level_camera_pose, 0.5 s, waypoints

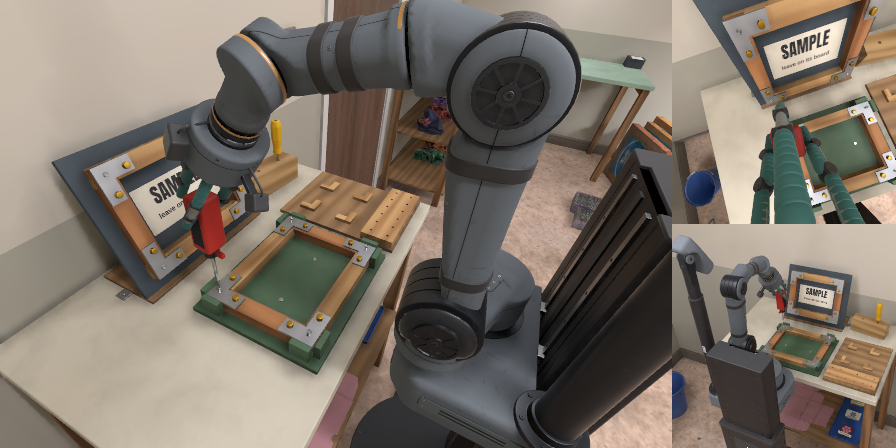R -208 352 477, -47 83 30, 12 -27 95, 49. Base. Camera 582, 4 62 79, 100 -7 0
R448588369453583530512473595049 B500500500

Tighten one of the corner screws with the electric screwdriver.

R448590369453583530512472595040 B500499500
